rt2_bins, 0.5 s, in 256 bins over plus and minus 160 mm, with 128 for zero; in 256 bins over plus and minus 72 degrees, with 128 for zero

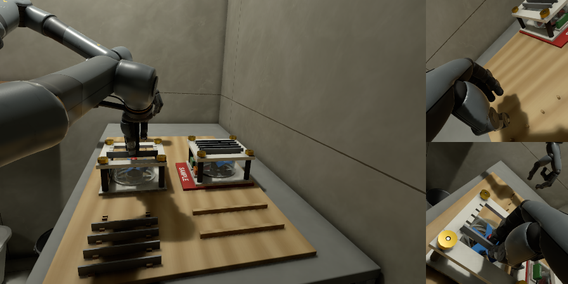R 463 74 937, 0 7 -100, -5 100 7, 0, tips 16 39 123, 24 54 125, 6 54 124, -14 42 56. L 508 417 971, 0 0 -100, -99 17 0, 30, tips 17 -23 123, 26 -70 125, 6 -70 125, -13 -40 67. Base. Camera 500 -567 1171, 26 92 -31, 97 -25 7

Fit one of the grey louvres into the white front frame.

0 128 129 123 128 128 128 255 128 128 128 128 128 128 128 128 128 128 128 128 128 128 128 128 128 128 176 128 128 128 128 128 128 128 128 128 128 128 128 128 128 128
